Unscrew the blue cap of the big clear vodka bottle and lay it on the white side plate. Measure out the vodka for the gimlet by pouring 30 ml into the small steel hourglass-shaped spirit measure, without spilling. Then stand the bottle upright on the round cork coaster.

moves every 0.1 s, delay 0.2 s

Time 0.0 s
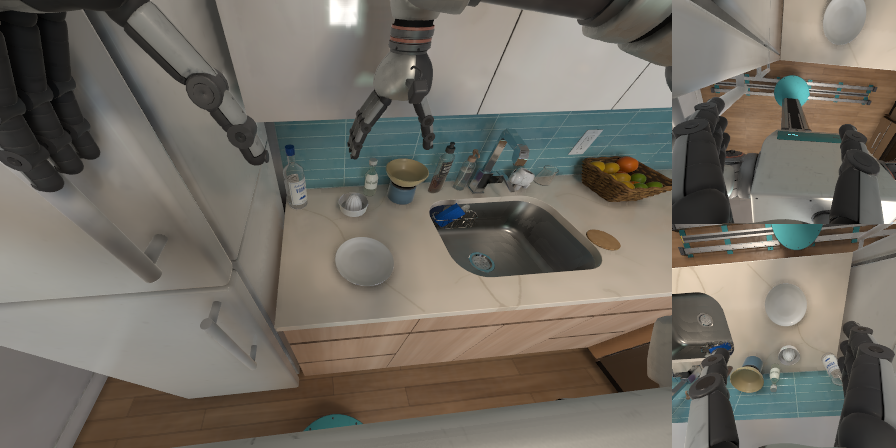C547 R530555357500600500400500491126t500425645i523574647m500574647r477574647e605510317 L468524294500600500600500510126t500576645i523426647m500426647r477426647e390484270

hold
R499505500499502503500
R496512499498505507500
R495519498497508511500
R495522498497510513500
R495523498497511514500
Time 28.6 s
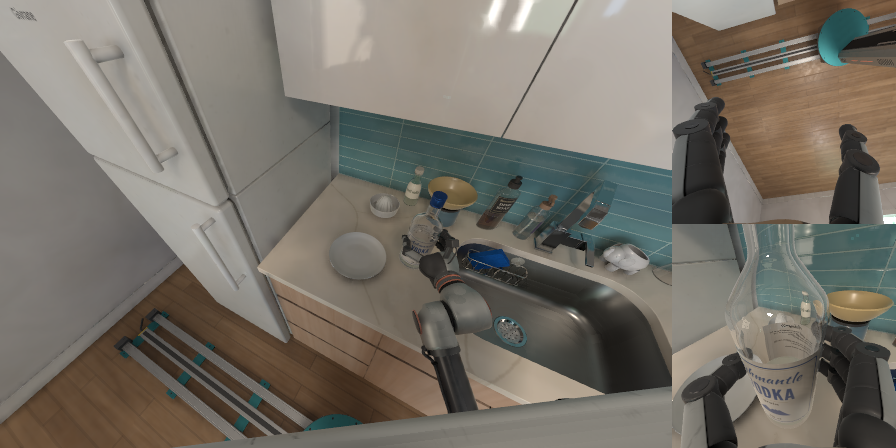C547 R565627357491517598600500509073t500454645i523543647m500544646r477543647e572644220 L371568262500600500572500430126t500576645i523426647m500426647r477426647e366524180

B477459479
B483468483
B488478488
B494488494
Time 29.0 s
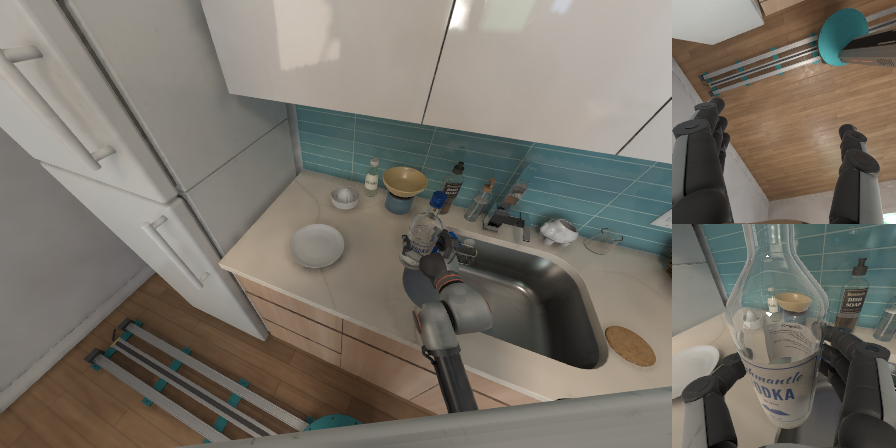C547 R565627357491517598600501509073t500454645i523543647m500544646r477543647e571644221 L370567262500600500572500430126t500576645i523426647m500426647r477426647e365525180

B498494494
B496491483
B490481466
B486471451
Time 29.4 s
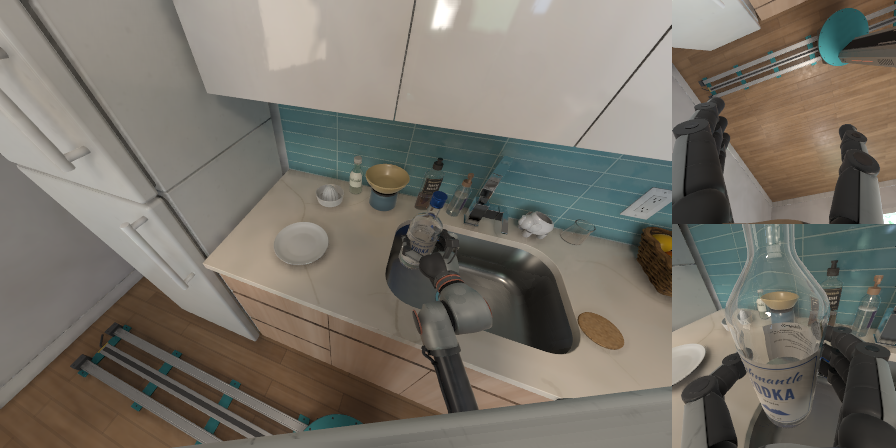C547 R565627357491517598600500509073t500454645i523543647m500544646r477543647e573644219 L371568262500600500572500430126t500576645i523426647m500426647r477426647e367524181

B485464441
B485461437
B487462439
B491467448
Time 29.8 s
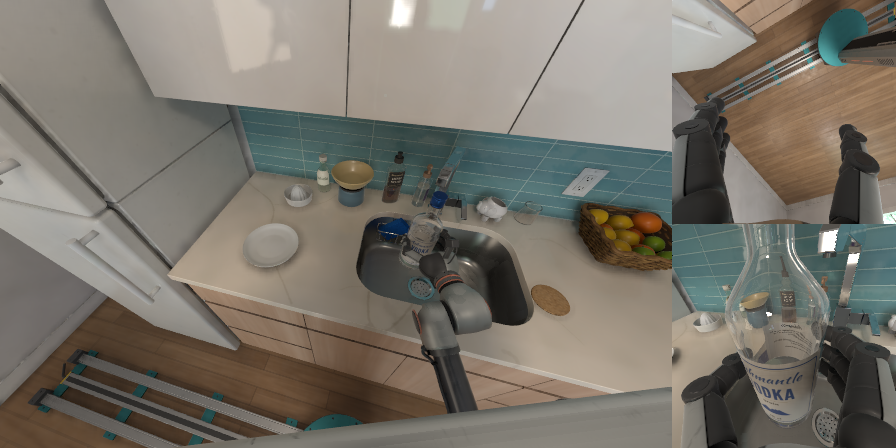C547 R565627357491517598600501509073t500454645i523543647m500544646r477543647e574644218 L371568262500600500572500430126t500576645i523426647m500426647r477426647e367524183

B495477462
B498488480
hold
hold
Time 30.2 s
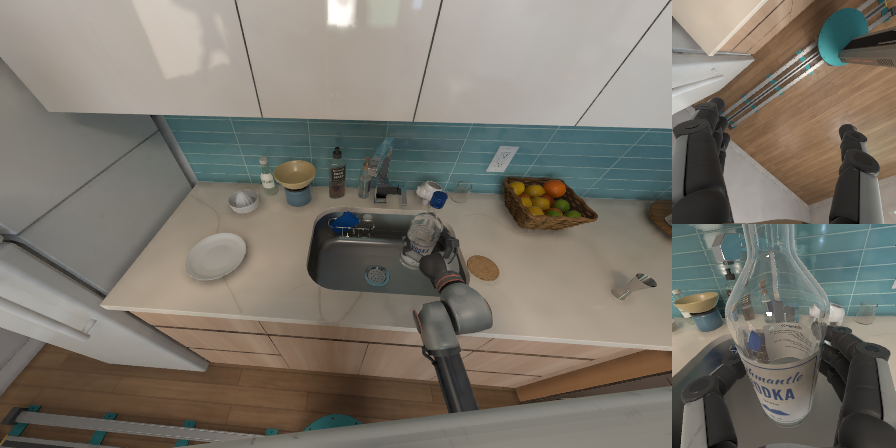C547 R565627357490517598600501510073t500454645i523543647m500544646r477543647e572644220 L370567262499600499572500430126t500576645i523426647m500426647r477426647e365524180

R496497499
hold
hold
hold
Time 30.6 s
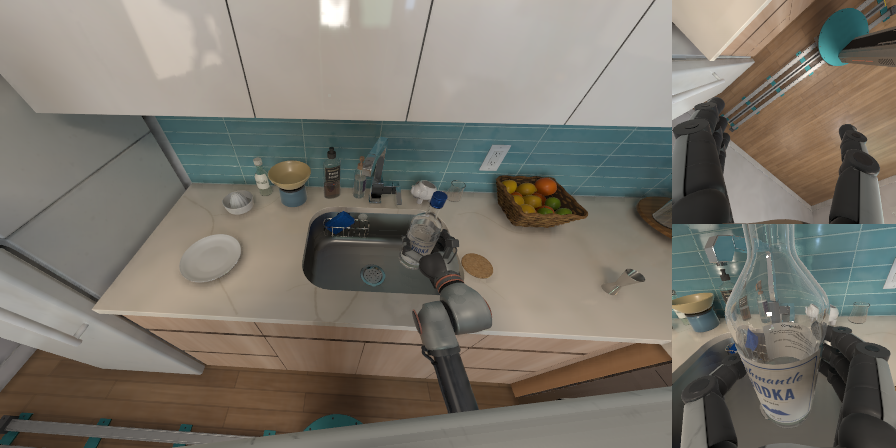C547 R565627357491517598600500509073t500454645i523543647m500544646r477543647e573644220 L371568262500600500572500430126t500576645i523426647m500426647r477426647e367524180

hold
hold
hold
R485499494500496500500 L504506511502505496500t500494500i500506500m500506500r500506500
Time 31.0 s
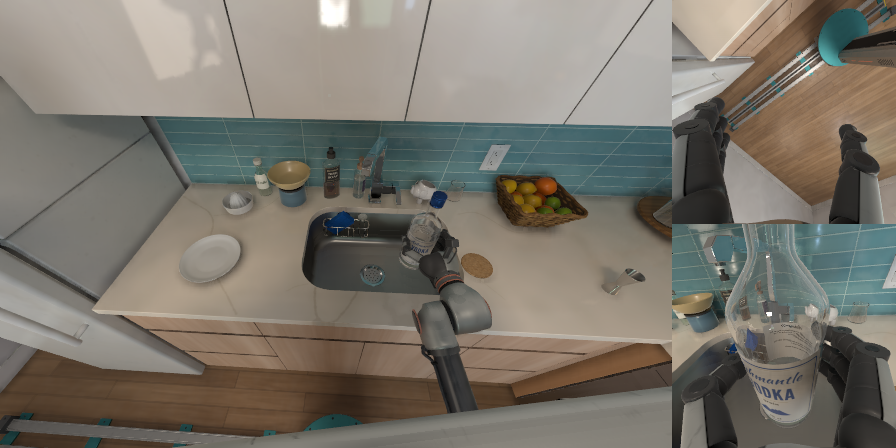C547 R565627357491517598600501509073t500454645i523543647m500544646r477543647e572644220 L371568262500600500572500430126t500576645i523426647m500426647r477426647e365524180

R471500488500492500500 L511512524504509493500t500489500i500511500m500511500r500511500
R462500485500490500500 L515516532505512491500t500488500i500512500m500512500r500512500
R456500484500488500500 L517517535506514489500t500490500i500511500m500511500r500511500
R454500483500488500500e510497493 L519515536506515490500t500493500i500511500m500511500r500511500
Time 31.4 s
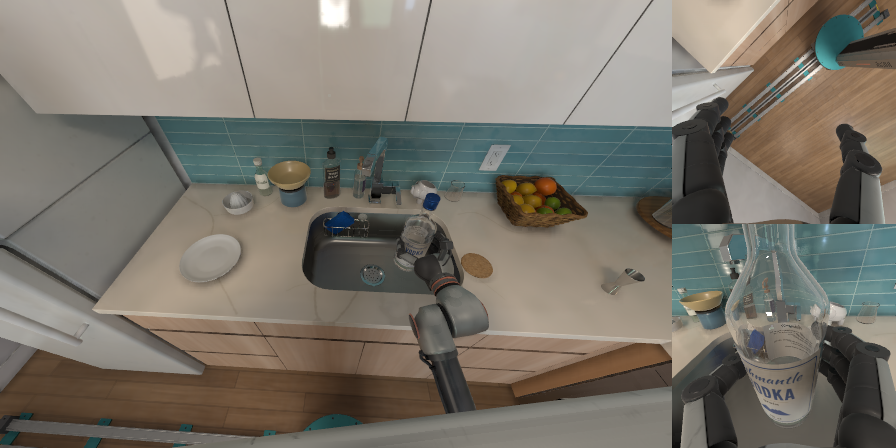C547 R556627354483517597599500517073t500454645i523543647m500544646r477543647e572643217 L374571269507600503565498424115t500568645i523435647m500435647r477435647e359529187

R454500482500488499500e510498495 L522512536505515491500t500494500i500511500m500511500r500511500
R455501482499487500500e509499498 L527509536505515492500t500494500i500511500m500511500r500511500
R455501483499487500500e508499500 L531508536505516492500t500493500i500511500m500511500r500511500
R455500483500487500500e508500503 L533506535505516493500t500492499i500511500m500511500r500511500
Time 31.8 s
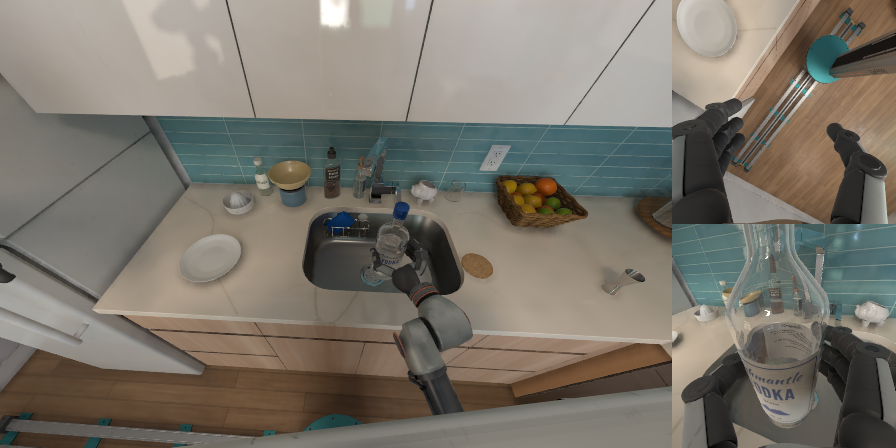C547 R536628346467518593594500534073t500454645i523543647m500544646r477543647e575642214 L384577285523597507545496411093t500559646i523448647m500448647r477448647e351538204

R454500483500487500500e507501505 L534504534505516494500t500491499i500504500m500504500r500504500
R454501482500487500500e506503508 L537501533505517495500t500491500i500505500m500505500r500505500
R454501483500487500500e505503511 L540500532504518496500t500490500i500504500m500504500r500504500
R455501483499487500500 L543498529504518498500t500490500
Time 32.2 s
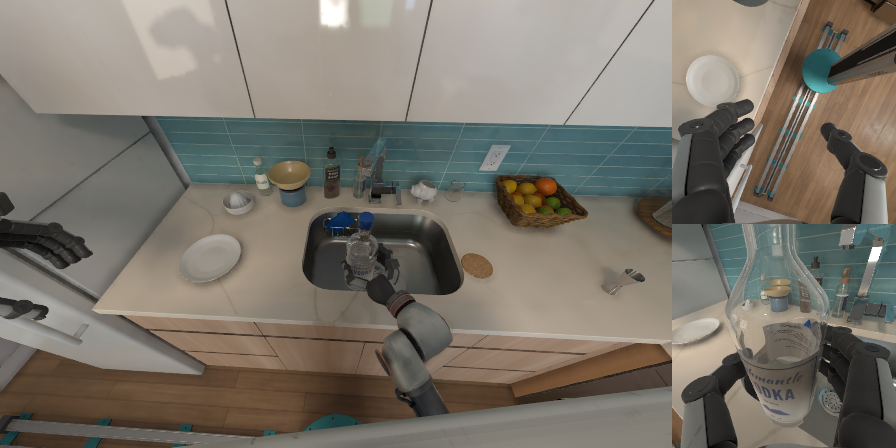C547 R516629339450518585586500551073t500454645i523543647m500544646r477543647e577643216 L399580301534594506521499402075t500551645i523458647m500458647r477458647e346551228

R455500483499487500500 L544497527504517499500t500494499i500504499m500504499r500504499
R455500483500487500500 L546496524504517499500t500500499i500501500m500501500r500501500
R456501483500487500500 L547495521504518500500t500499500i500501500m500501500r500501500
R460501485500488500500 L547495518504518502500t500498500i500499500m500499500r500499500e527507561
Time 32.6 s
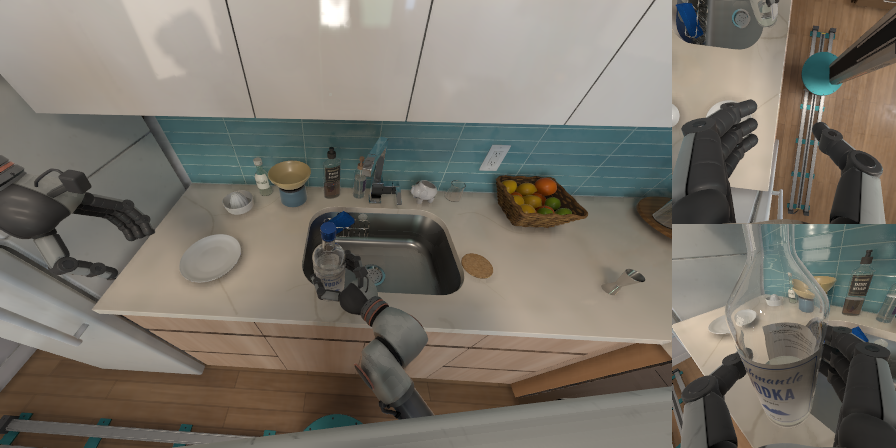C547 R495630331435519574575500566073t500454645i523543647m500544646r477543647e575644221 L418579314538592501494504400061t500542645i523462646m500462646r477462646e350564258

R468500488500491500500 L547495515504517503500e530501556
R482499493500494500500 L547494512504517504500e530492550
L546495509504517505500e531482545
L545496506504516506500e531476540
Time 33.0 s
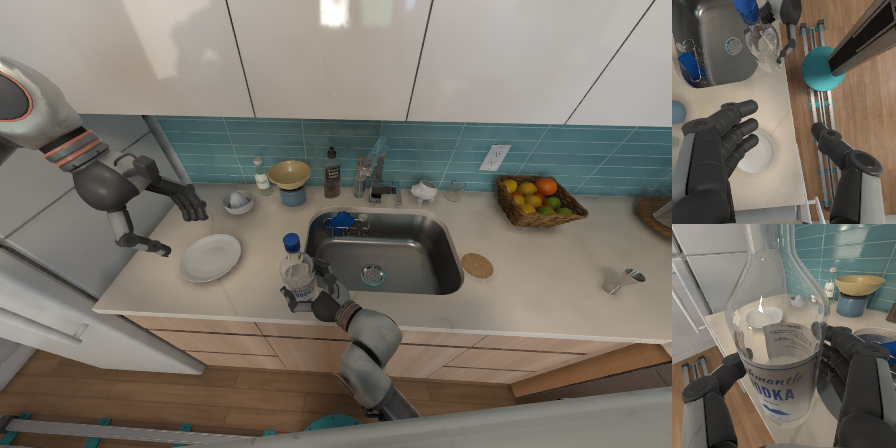C547 R479630325425519563565500576073t500454645i523543647m500544646r477543647e574645226 L439577321535594496467509406061t500541645i523462647m500462647r477462647e363564284

R501498499 L544497504504516507500e534477538
L541499503504516508500e534475534
Re501500501 L539500502505515509500e535473530
L537501500505514510500e534469525
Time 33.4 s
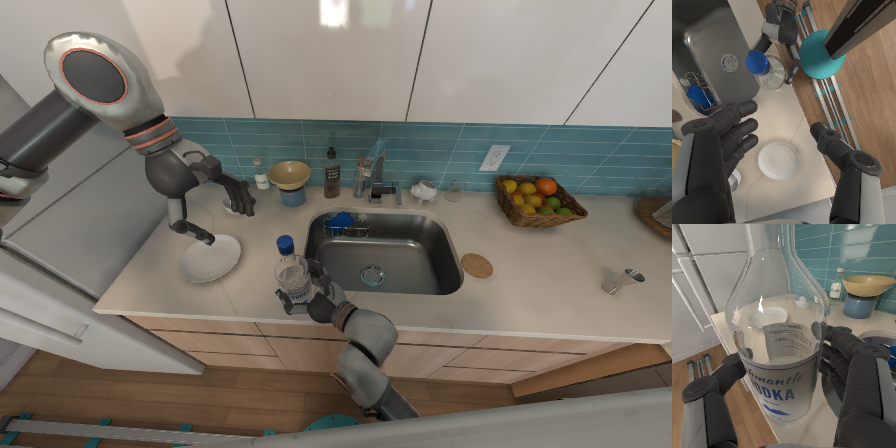C547 R478630325424519562564500577073t500454645i523543647m500544646r477543647e574645227 L458575325523597494443508418061t500540645i523462646m500462646r477462646e378554301

L534502498505513510500e537471522
L529502498505512509500e533475517
L523503498504510508500e528477512
L512501499502505505500e516485506
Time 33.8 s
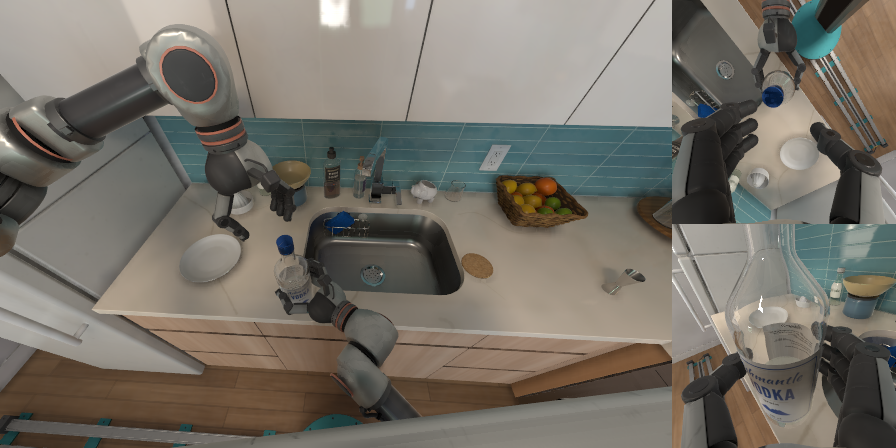C547 R478630325424519562563500577073t500454645i523543647m500544646r477543647e574646227 L473576325506600498426503433061t500540645i523462646m500462646r477462646e394541311

L503500499e503495501
hold
hold
L500512500t500497500i500503500m500503500r500503500
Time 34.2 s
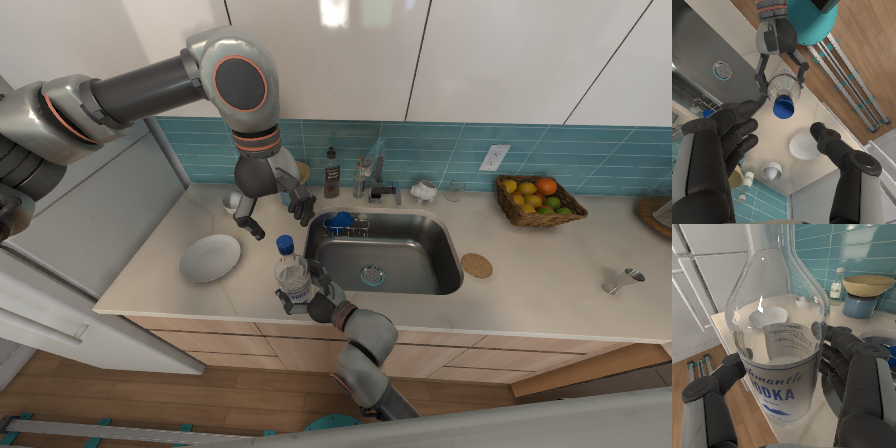C547 R478630325424519562563500577073t500454645i523543647m500544646r477543647e574646227 L478577325500600500422500438061t500540645i523462646m500462646r477462646e398537313

L501524500t500496500i500502500m500502500r500502500
L500527500t500486498i500507499m500507499r500507499
L499524500t500496500i500504500m500504500r500504500
L499520500501500499500t500497500i500505500m500505500r500505500
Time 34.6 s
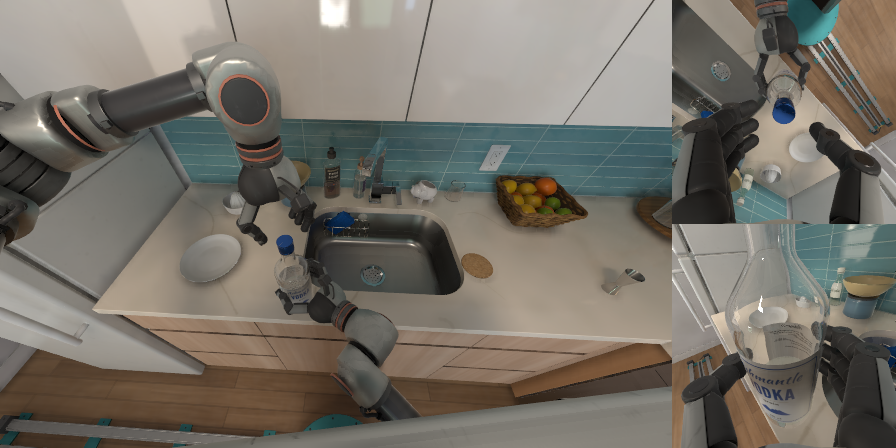C547 R478630325424519562563500577073t500454645i523543647m500544646r477543647e574646228 L478582325500600500422500438058t500539645i523463647m500463647r477463647e397540313

L500517499t500490499i500506500m500506500r500506500
L500510499t500500501i500501500m500501500r500501500
hold
Li500499500m500499500r500499500
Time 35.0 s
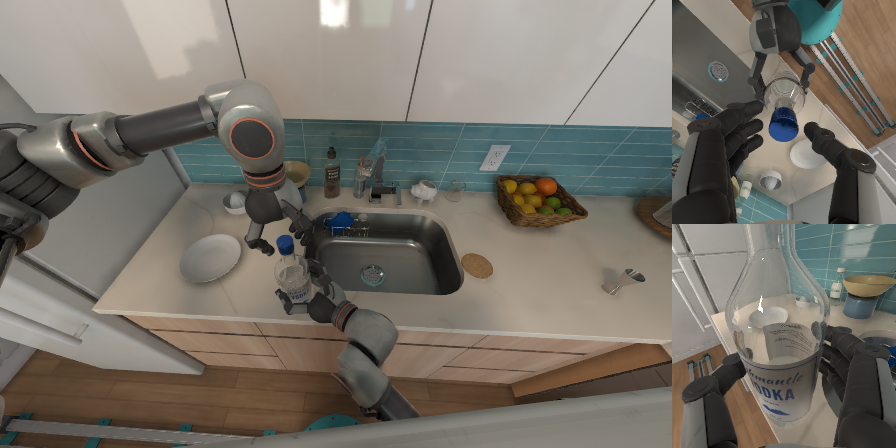C547 R478630325424519562563500577073t500454645i523543647m500544646r477543647e575646227 L478592325500600501422501438041t500529644i523470646m500470646r477470646e396546313

Lt500497500i500502500m500502500r500502500
Lt500490499i500508500m500508500r500508500
Lt500487499i500511500m500511500r500511500
Lt500488500i500511500m500511500r500511500
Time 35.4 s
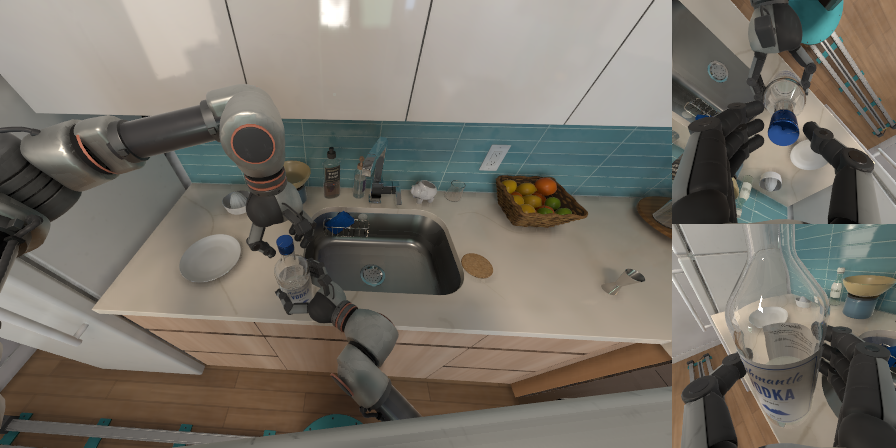C547 R478630325424519562563500577073t500454645i523543647m500544646r477543647e574646227 L478592325501600501422501438042t500530645i523470646m500470646r477470646e396546313

Lt500500501
Lt500490496i500502499m500505498r500502499
Lt500478490i500506497m500512496r500506497
Lt500469483i500511495m500516493r500511495
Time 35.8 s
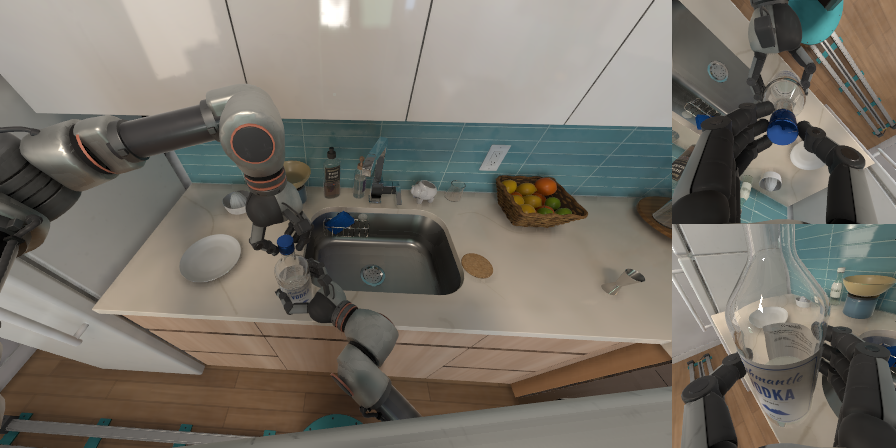C547 R478630325424519562563500577073t500454645i523543647m500544646r477543647e574646227 L478592325501600501422501438030t500524646i523481646m500476647r477481646e396546313

Lt500472485i500509496m500519493r500509496
Lt500473487i500510497m500526492r500508498
Lt500475488m500528491
hold
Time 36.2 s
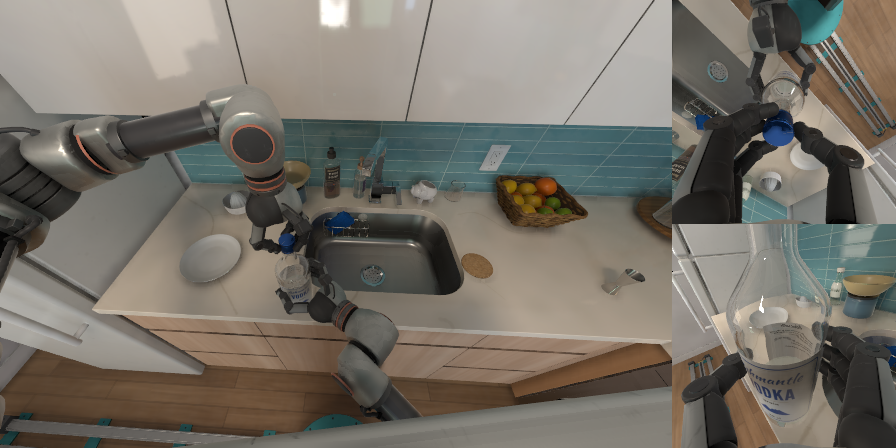C547 R479630325424519562564501577073t500454644i523543647m500544646r477543647e574646227 L478592325501600501422501438027t500517643i523485644m500472647r477490642e396547313

hold
L501499500500492500500
L501499500499482500500
L501499500499472500500
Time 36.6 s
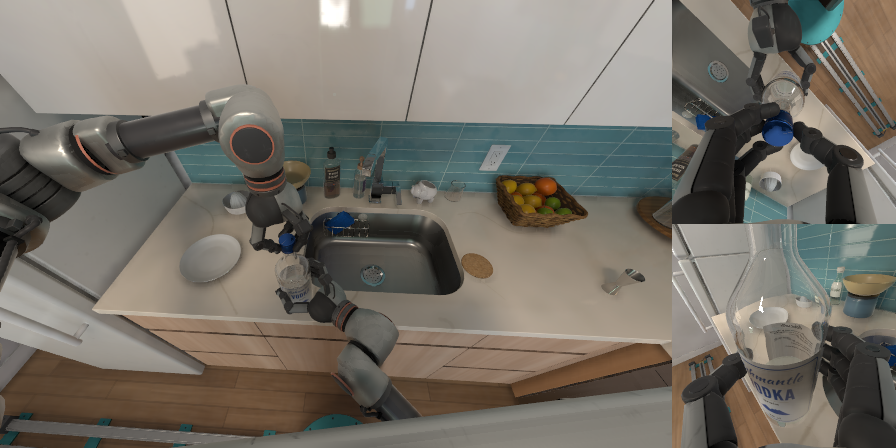C547 R479630325424519562564501577073t500454644i523543647m500544646r477543647e574646227 L478592325501600501423501436027t500517643i523486644m500472647r477494642e396546313

L501499500500463500500
L500499500500456500500i500504499m500529490r500502499e500492499
L500499500500451500500
L500499500500448500500
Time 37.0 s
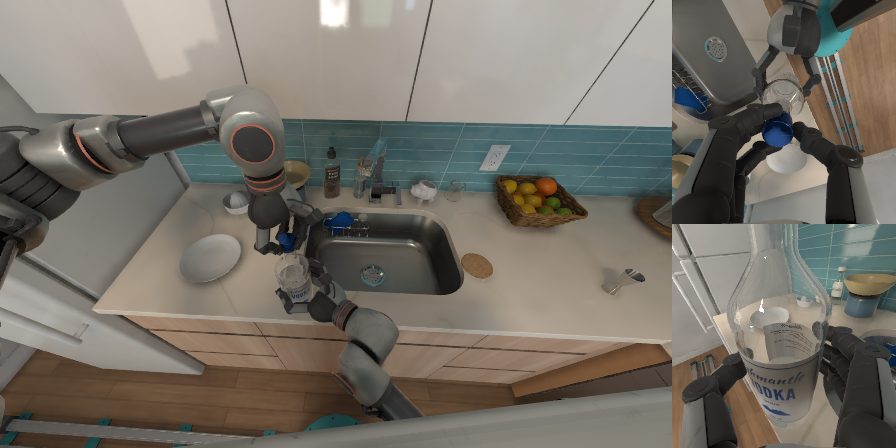C547 R478630325423519561563502578072t500454644i523543647m500544646r477544647e575646228 L478592325501600501459501409027t500517643i523489643m500472647r477493642e396545313

L500499500500448500500
L500499500500448500500
L501499500499449499500
L500499500499449499500e498493498
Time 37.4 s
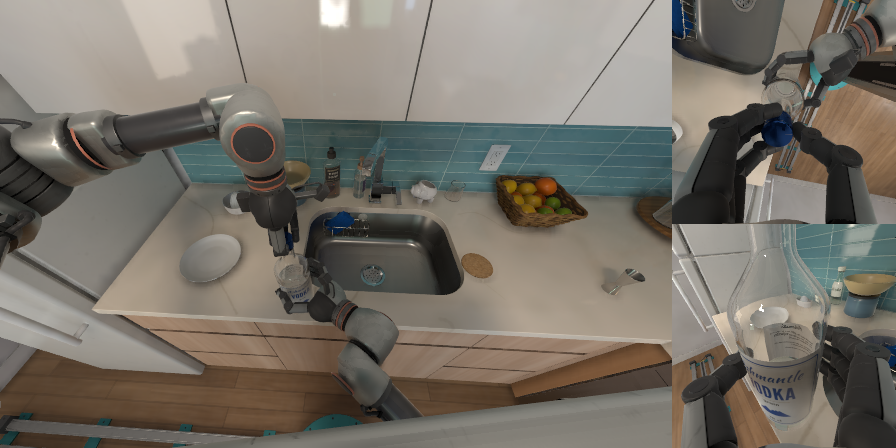C547 R478630325424520562563501577072t500454644i523543647m500544646r477544646e574646228 L478592325500600501534501406027t500516643i523489644m500472647r477494642e396543313

L500499500500449500500
L500499499500449500500m500530489
L500499499500449500500
L500499500500450499500
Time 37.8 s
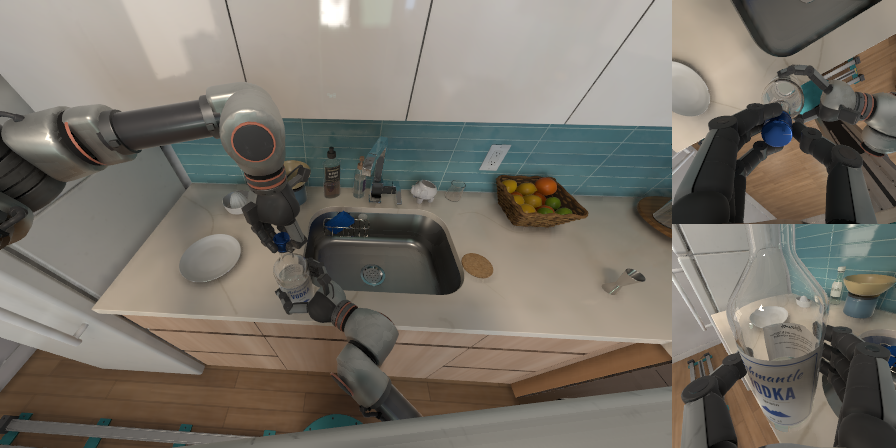C547 R478630325424520562563500577072t500454644i523543647m500544646r477544646e574646228 L478592325500600501586500448027t500516643i523489644m500472647r477494642e396540312

L500499499500450499500
L499499499499449499500e500491498
L499499499499449499500
L500499499500450500500
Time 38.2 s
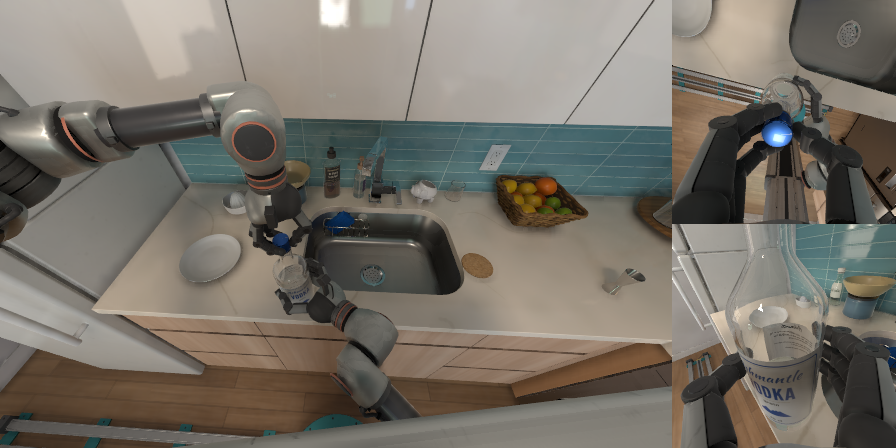C547 R478630325424520562563498577073t500454644i523542647m500544646r477544646e574645228 L478592325500600501595500532027t500516643i523489644m500472647r477494641e396537312

L500499498500450500500t500477489i500503498m500531489
L500499499500449499500
L500499499500449499500
L499499499500450499500e499491497
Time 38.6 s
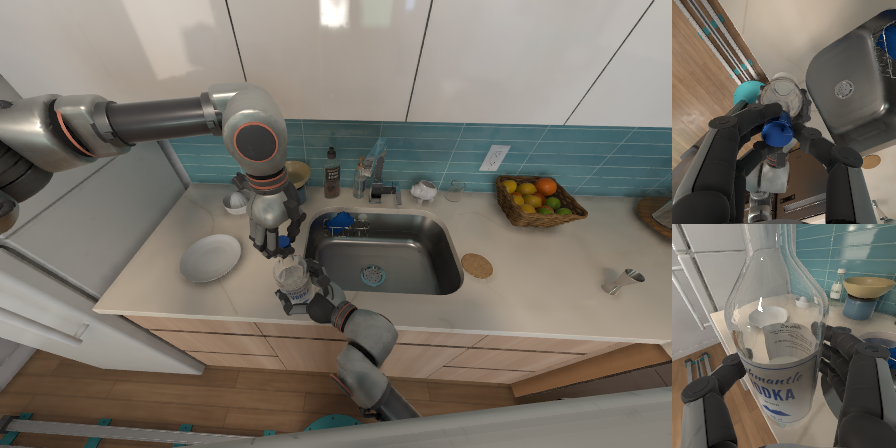C547 R478630325424519562563498577073t500454644i523542647m500544646r477544646e574646227 L478592325500600500545500589027t500517643i523489644m500472647r477494641e396535311

L500499499500450499500
L500498498500449500500t500475488i500504499m500532488r500503499
L500498499500449500500
L500498499500450500500e500489497
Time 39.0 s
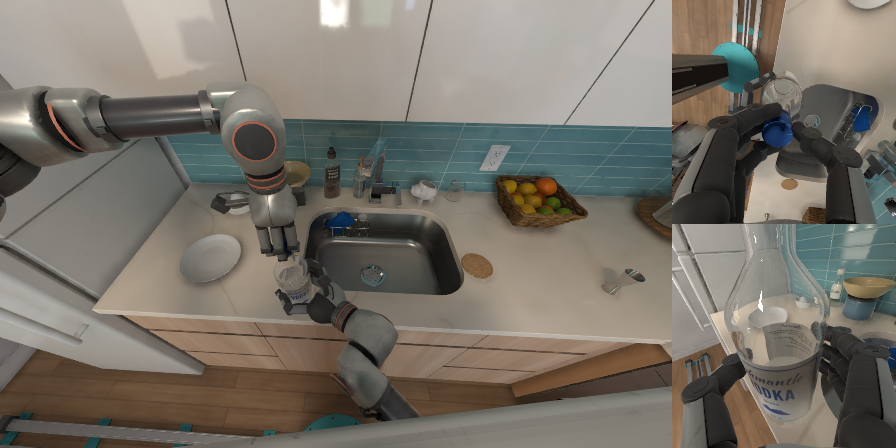C547 R478630325424519562563498577073t500454644i523542647m500544646r477544646e575646227 L478592325501600500480500598027t500517643i523489643m500472647r477494641e396532310

L500497499500450499500
L500497499500449499500
L500497499500451500500
R500498500499500500500 L500498500500461500500
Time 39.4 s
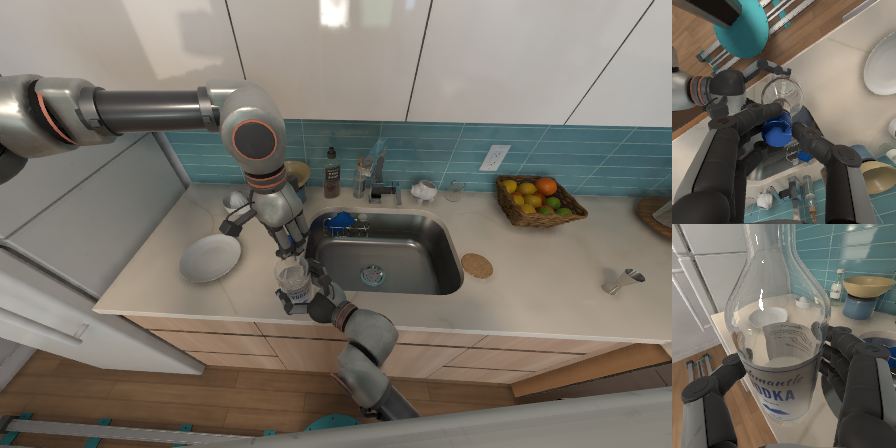C547 R478630325424519562563499577072t500454644i523542646m500544646r477543647e575646227 L478591325501600500412500547027t500516643i523489644m500472647r477495642e396527309

L501499500500474500500
L501499500500486500500
hold
hold
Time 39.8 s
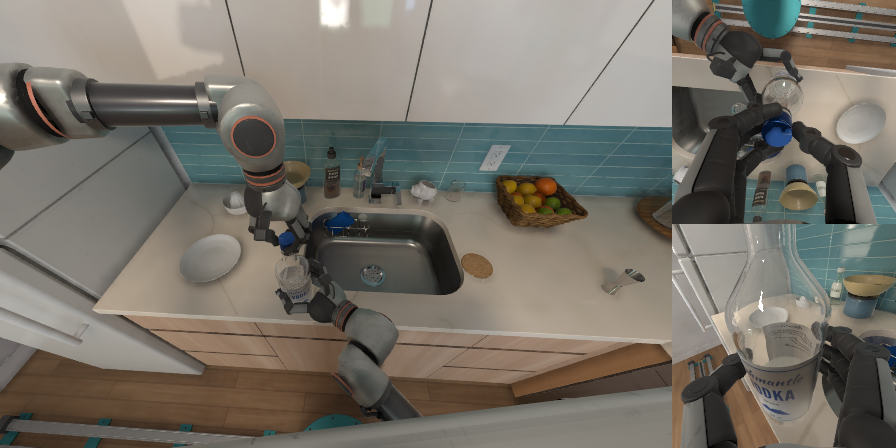C547 R478630325424519562563500577072t500454644i523542646m500544646r477543647e575646228 L478590325500600500400500498027t500516643i523489644m500472647r477495642e396525308

L498489500500501500500e498492496
L494480502500502500500t500476489m500533487r500503498
L484485509500506500500
L473496515499510500500
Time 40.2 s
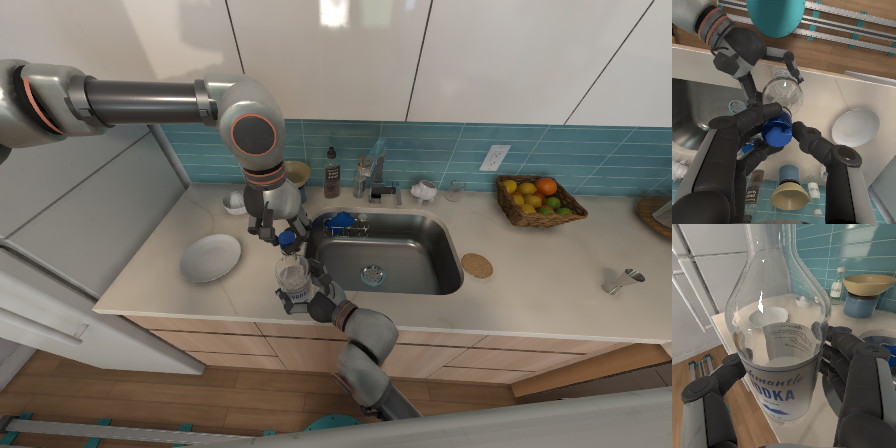C547 R478630325424519562563501577072t500454644i523542646m500544646r477543646e574646227 L477587325500600501400500497027t500516643i523489644m500472647r477495642e395522307

L465502519500513500500
L463504520500514500500
L466506518500514500500
L469510517501514501500t500477489i500503499r500501499
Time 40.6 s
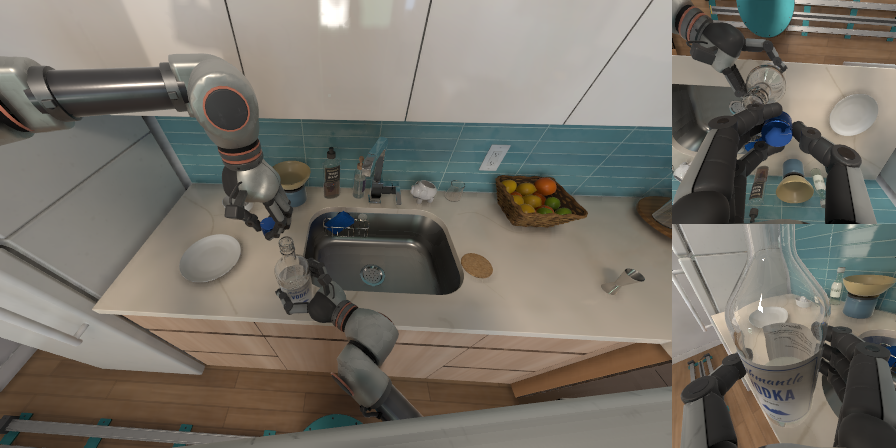C547 R478630325424519562563500577072t500454644i523542646m500544646r477543646e575646228 L465585332501600500401501513027t500516644i523489644m500472647r477495641e385526302

L470515516501515501500
L471519517500517501500
L472523516500518500500
L473526515501518500500
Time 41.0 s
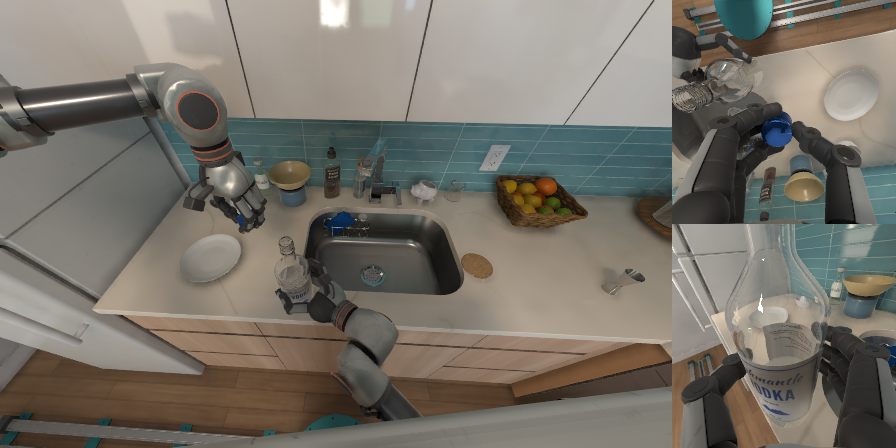C547 R478630325424519562563500577072t500454644i523542646m500544646r477543646e574646228 L451591340501600500406501535027t500516644i523489644m500472647r477495641e378533298

L475526514501518501500
L476525513500517501500
L477525512500517500500
L477526512501517500500e493512495
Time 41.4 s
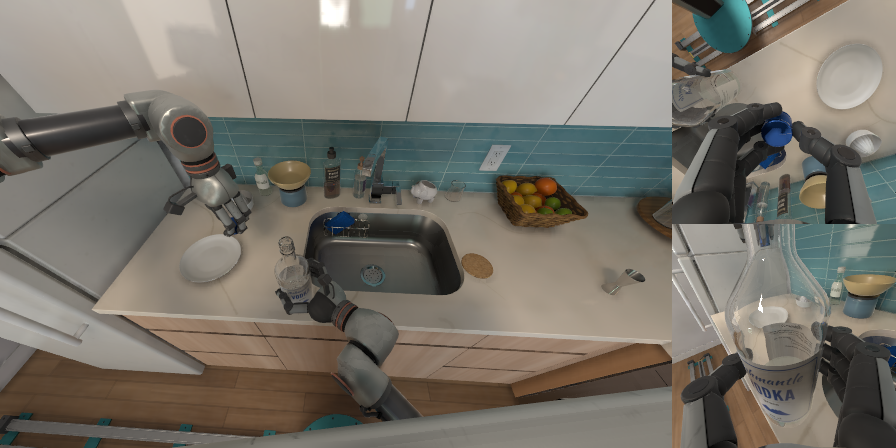C547 R478630325424520562563500577073t500454644i523542646m500544646r477543646e575646228 L439602347500600500420500559027t500516644i523489644m500472647r477495641e373540295

L477526513501517500500e495509496
L477525513501517500500
L477525512501517500500
L477525512501517501500
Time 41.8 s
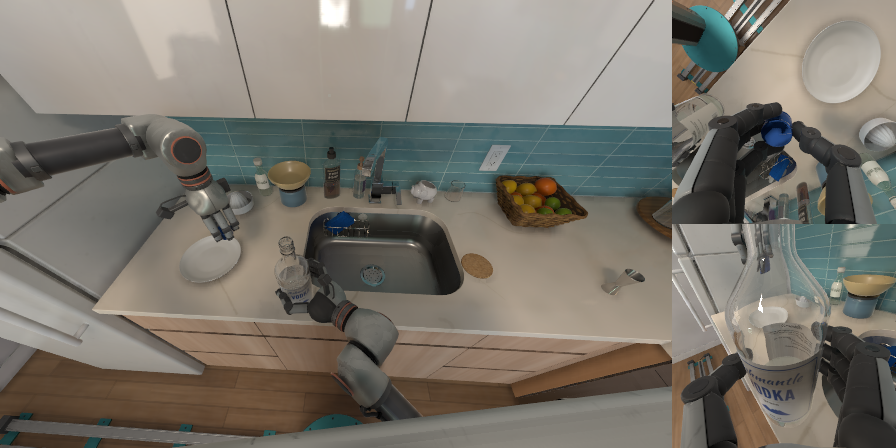C547 R478630325424520562563500577072t500454644i523542646m500544646r477543646e574646228 L429613353501600500438501578027t500516644i523489644m500472647r477495641e371545293

L477525513500517501500
L477525513500517500500
L477526513501517500500
L477526513501517500500
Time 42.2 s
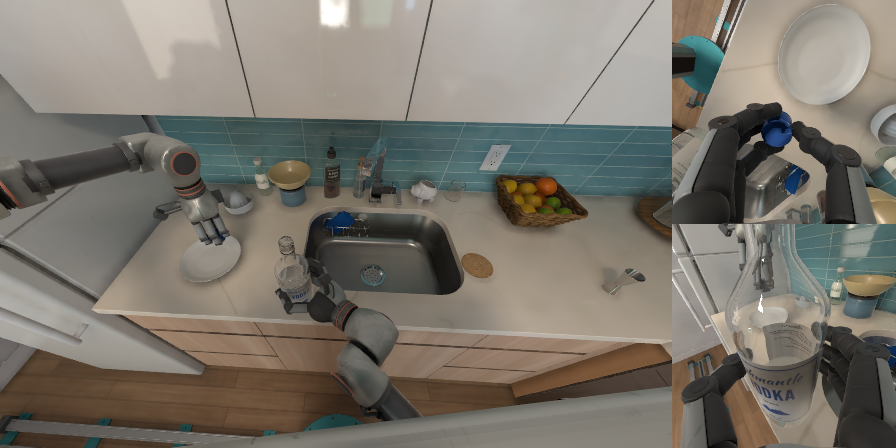C547 R478630325424519562563500577073t500454644i523542646m500544646r477543646e574646228 L418625359500600499460501592027t500516644i523489644m500472647r477495641e370551293

L476525513501518500500t500478490r500501500
L477526513501517500500
L478527512501515501500
L480528511501513501500
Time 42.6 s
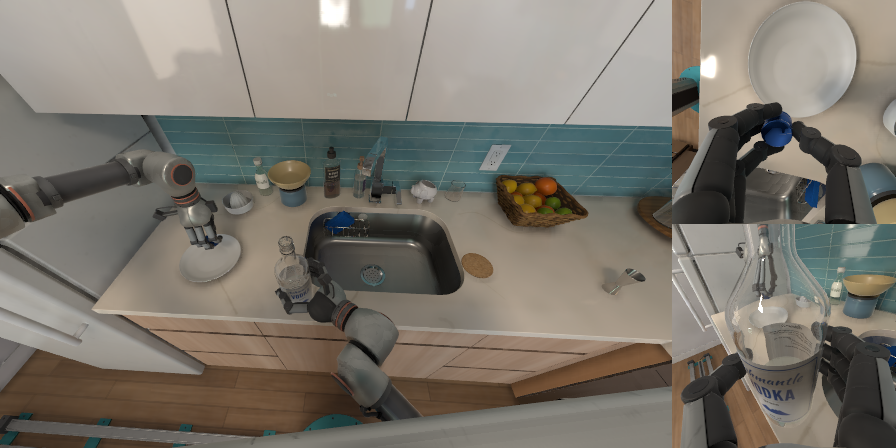C547 R478630325424519562563500577073t500454644i523542646m500544646r477543646e574646228 L407636365501600500486500599027t500516644i523489644m500472647r477495641e370558293

L484528508500510500500
L488529506500506500500
L491530505501503501500
L493529503
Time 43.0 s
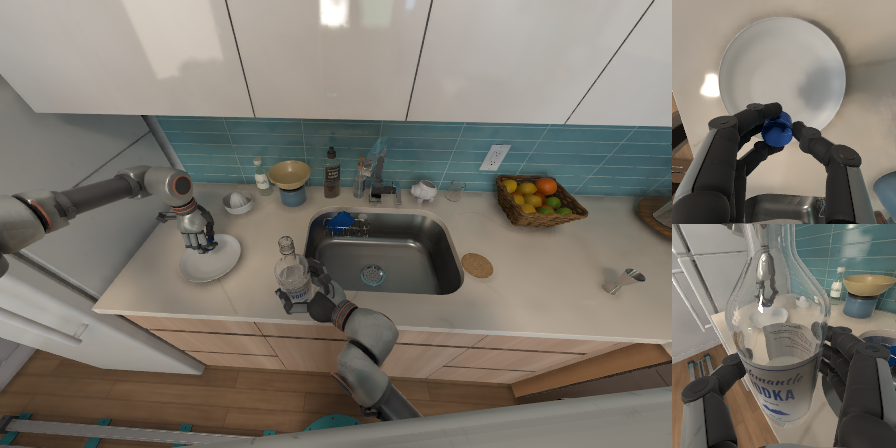C547 R478630325424519562563500577073t500454644i523542646m500544646r477543646e574646228 L399649369501600499504501600027t500516644i523489644m500472647r477495641e373565295

L497522502i500502500
L499514501
L499510500
L500508499t500479491m500533486
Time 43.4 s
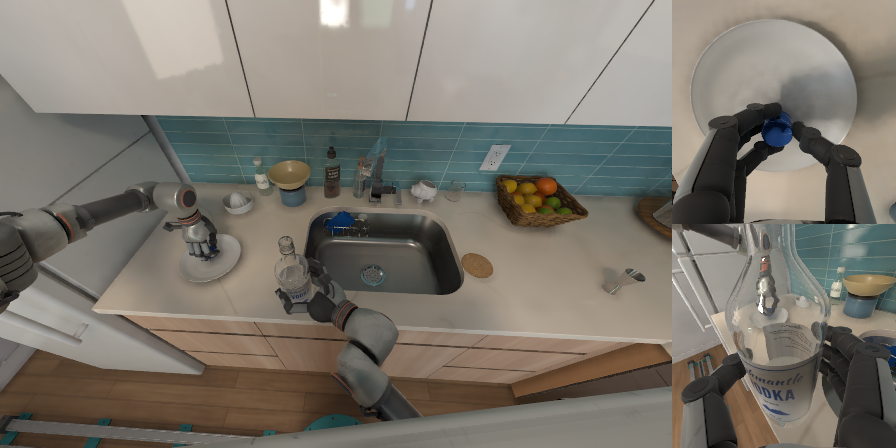C547 R478630325424519562563500577072t500454644i523542646m500544646r477543646e574646228 L397661371500600500505500600027t500516644i523489644m500472647r477495641e376571297

hold
L501502500m500530488r500499500
Lm500532487
Lt500479491i500501499m500530488
